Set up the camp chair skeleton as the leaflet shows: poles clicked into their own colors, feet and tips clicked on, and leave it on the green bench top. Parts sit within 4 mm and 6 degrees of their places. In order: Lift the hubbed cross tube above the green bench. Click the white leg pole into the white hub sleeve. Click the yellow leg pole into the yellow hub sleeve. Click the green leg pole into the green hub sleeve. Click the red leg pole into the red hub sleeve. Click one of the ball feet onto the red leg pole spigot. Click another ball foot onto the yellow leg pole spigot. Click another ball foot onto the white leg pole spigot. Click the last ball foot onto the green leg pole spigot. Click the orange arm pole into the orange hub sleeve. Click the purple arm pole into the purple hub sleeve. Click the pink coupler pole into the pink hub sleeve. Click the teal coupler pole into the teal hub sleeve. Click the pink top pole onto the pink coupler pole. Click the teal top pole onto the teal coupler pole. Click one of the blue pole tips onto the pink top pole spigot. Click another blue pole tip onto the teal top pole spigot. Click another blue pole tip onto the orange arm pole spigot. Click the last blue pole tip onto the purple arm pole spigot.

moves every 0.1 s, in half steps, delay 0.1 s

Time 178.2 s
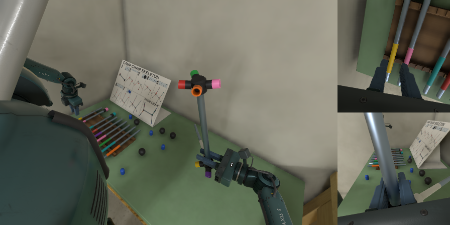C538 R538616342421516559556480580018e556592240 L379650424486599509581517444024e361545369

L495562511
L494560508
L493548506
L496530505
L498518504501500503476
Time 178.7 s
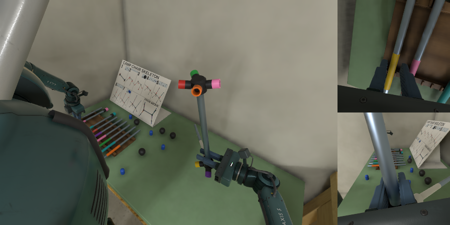C538 R538616342421517559556480580018e556592240 L378663426486599509581517444024e366553374

hold
L500502500500500500500
hold
L501498498
L501486498
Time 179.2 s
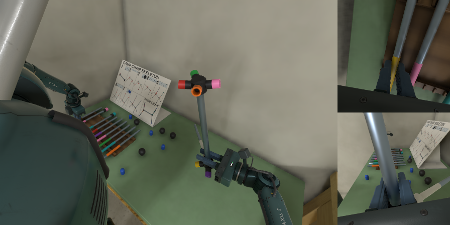C538 R538616342421517559556480580018e556592240 L377664427485598509581518444011e367554374

L503468499
L510446498498498495500
L524434491497496488500
L561442478493488472500
L600458466488480455500e478482481
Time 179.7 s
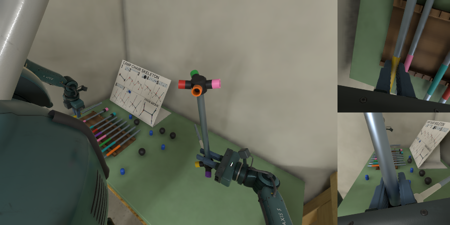C538 R538616342421516559556480580018e556592240 L384651424495600507584508447011e362546370

L623474461486474445500
L632480461484472439500
L632480459484474439500
L632478459484472441500
L628474459482470445500
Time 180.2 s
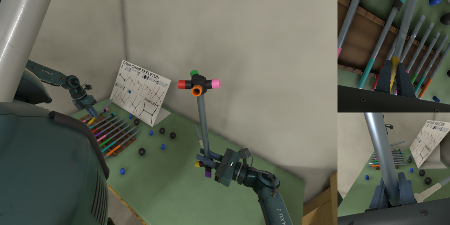C538 R538616342421516559556480580018e557592240 L418645413545589498586457471011e360546368

L626470458477468451500
L629464453468466456500
L630460449462462460500
L625458451461462461500
L620458453461464466500
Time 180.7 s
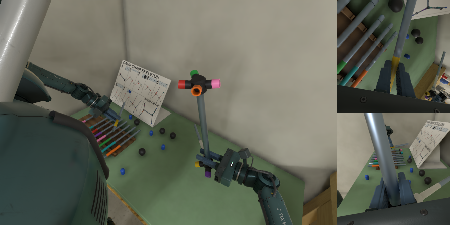C538 R538616342421516559556480580018e557592240 L452635401577564496564425515011e363549371

L615460453459464474500
L607464451459466483500
L590472454462470491500
Re498500499 L572480461467476500500e535506525
L564482464470478503500
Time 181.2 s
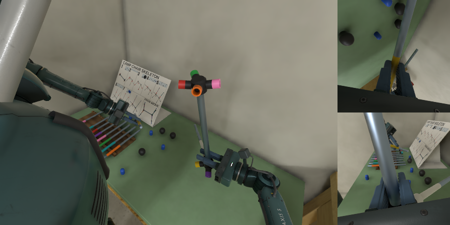C538 R538616342421517559556480580018e557592240 L477628389585553500544430556011e370554377

L577476459465474503500
L591476448458468509500
L593480440457466517500e602474551
Re500500500 L592484433457464530500e632464549
L588488427458462542500e652460539
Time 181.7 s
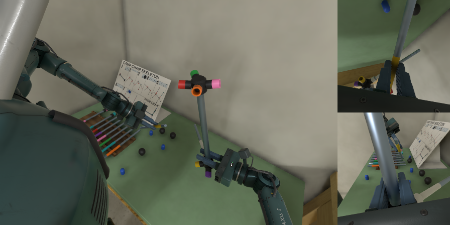C538 R538616342421517559556480580018e556592240 L497622377579562502531457585011e387550386

L579492427461464550500e662450522
L563492433468472544500e647448503
L544492450477480534500
L525496470486488520500
L510498487492494507500
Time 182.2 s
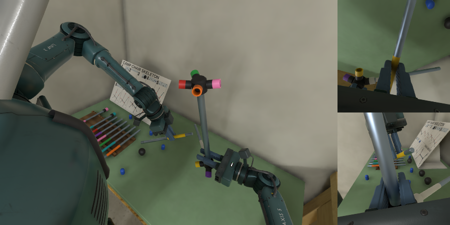C538 R538616342421516559556480580018e556592240 L514620361549587499516492598011e426538390

hold
hold
hold
L500512491
L499526479
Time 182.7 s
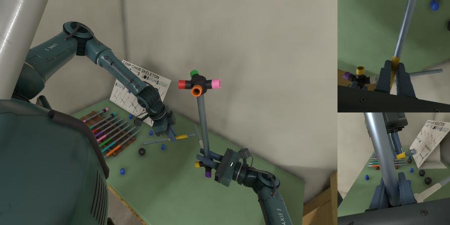C538 R538616342421516559556480580018e556592240 L514621360549587498515494599011e427538390

L497544463
L496558452500498500500
L495568445
L496570443499498502500
L500558449e536552489
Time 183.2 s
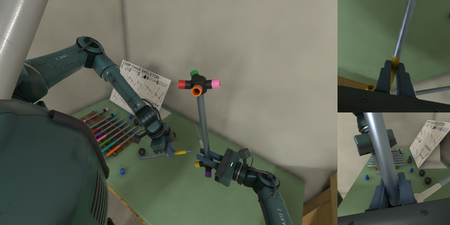C538 R538616342421517559556480580018e556592240 L513636347548588498514494599011e435552389

L505542461e532536489
L511520477e527516491
L518502486
L519494493
L517492497
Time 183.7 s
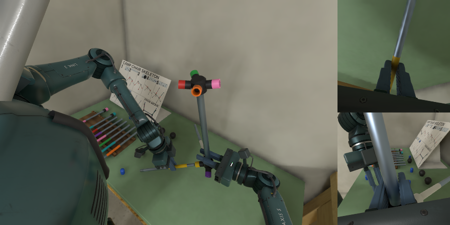C538 R538616342421516559556480580018e556592240 L517641341548588498514495599011e442556387

L512492497
L510492498
hold
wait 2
L503500499
L507496499
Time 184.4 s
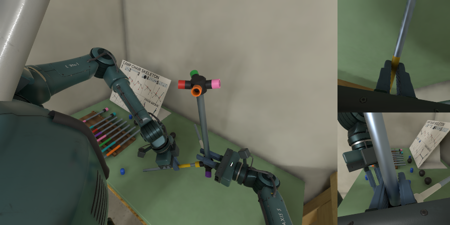C538 R538616342421516559556480580018e556592240 L519640341548588498514495599011e444555386

L512492497
L517488497
L521488497
L524486496499500497500
L522486495
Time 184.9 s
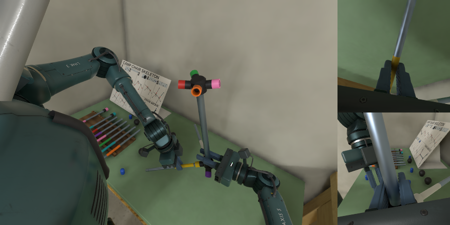C538 R538616342421517559556480580018e557592240 L523638340548588498514495599011e447554385

L524484496498500495500
L524484496499500493500
L521484497
L519486498
hold
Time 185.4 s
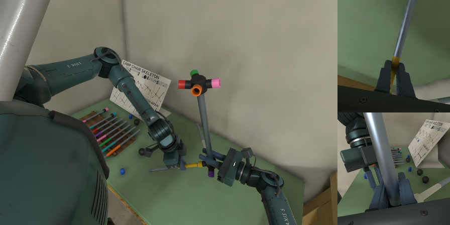C538 R540615341422518560556479580018e557591239 L525637339548588498513495599011e448554385

hold
hold
L507490499
L499494502500500496500
L493498501501500498500
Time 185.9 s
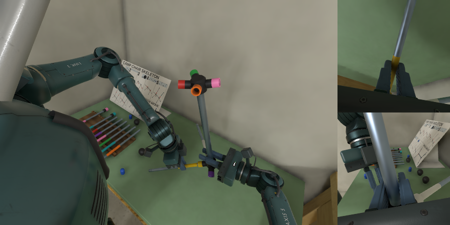C538 R539615341422518559556479580018e557592240 L524637340548588498514495599011e448554385

R488506501500500504510 L490502502
R491504500499500502507
R496502500
hold
R498498499
R494486499498500499500
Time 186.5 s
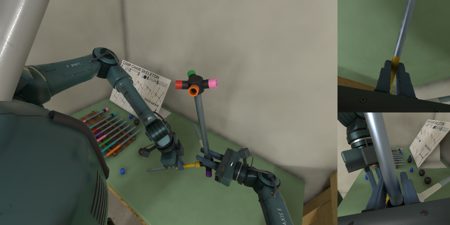C538 R538616342421517559556480580025e557592240 L523638340548588498514495599011e446555385

R487468500497500496500
R474436503495502496500
R464408505e526458482
R458396504500500500500
R456396504504498506500
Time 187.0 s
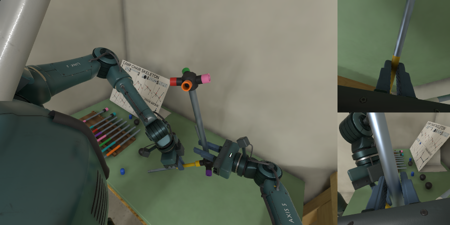C538 R532600342422521559556481580025e562584236 L523638340549587498514495599011e447554385

R453392506505498509500
R450386507506498510500
R450388507507498508500
R453394506506498510500
R455394507506498510500
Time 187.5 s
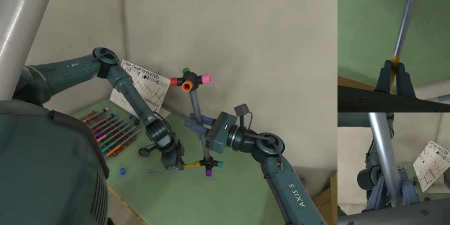C538 R520574344420513559556481580025e564579238 L523638340549587498514495599011e447554385

R455398505506498510500e509466524
R465420503506498507500
R477450502503498504475
R490478502
R497494501
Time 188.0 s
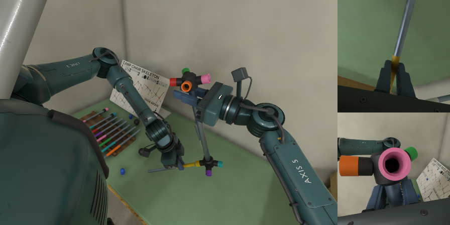C538 R510552346419505558556481581019e566571244 L523638340549587498514495599011e446554385

hold
hold
hold
L500502500500500500517
hold
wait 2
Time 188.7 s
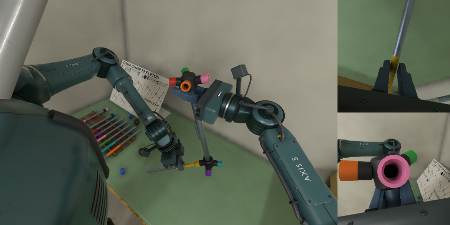C538 R510551346418505558556481581018e566572244 L523638340549587498514495599024e446554385

R500498500
hold
L496494500
L491484500
L483470503501502498500
L473458505502504496500
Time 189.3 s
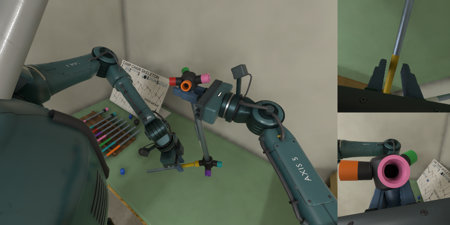C538 R510551346418505558556481581018e566571244 L522636340549587498514495599028e444553386

L467456513502510486500
L466464524507520468500
L465476532511530454500
L463484536513536444500
L456488537516542443500
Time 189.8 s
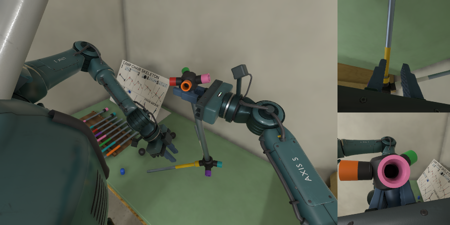C538 R510551346419505558556481581018e566571244 L514627345566575494525486596028e425553391

L448492535521546450500
L437500534529550458500
L427508532536552466500
L421514531539552474500
L421516531539552483500
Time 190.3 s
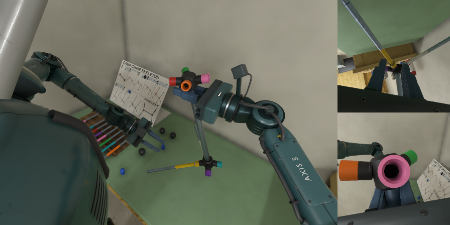C538 R510551346419505558556481581018e566571244 L497626354584545470552448568028e385564384

L421520531541550493500
L415528535546550502500
L406536539548550512500
L402540542550546517500
L403542545551544522500
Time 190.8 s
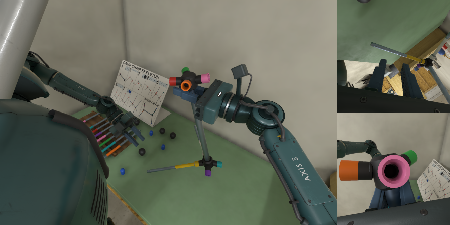C538 R510551346419505558556481581018e566571244 L474633364566560455571431512028e375557380

L402540548550540530500
L399536554550534539500
L397534558549530546500
L398530560548526547500
L402528562548524547500
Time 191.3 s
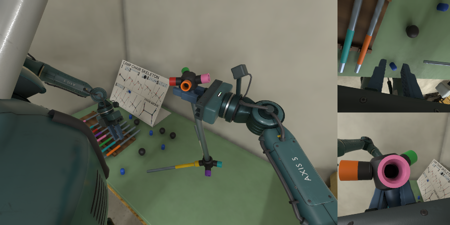C538 R510551346419505558556481581018e566571244 L447643379528593474584464460028e369553376

L417522554541520539500
L442514539531514528500
L468506520518508518500
L488502507
hold
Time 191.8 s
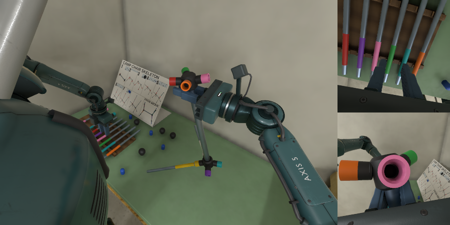C538 R510551346419505558556481581018e566571244 L430647389500600500582500443028e368552375

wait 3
L501502498
hold
L501500498
hold
hold
L500514500
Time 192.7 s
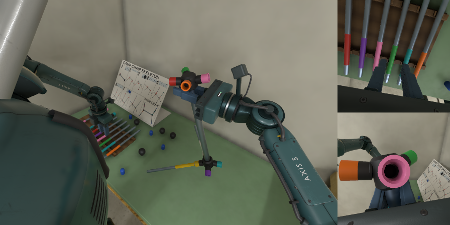C538 R510551346419505558556481581018e566571244 L430647389500600500582500443028e368552376

L500530500
L498550499500502500500
L498560499
L497558501
L500548500501500498500
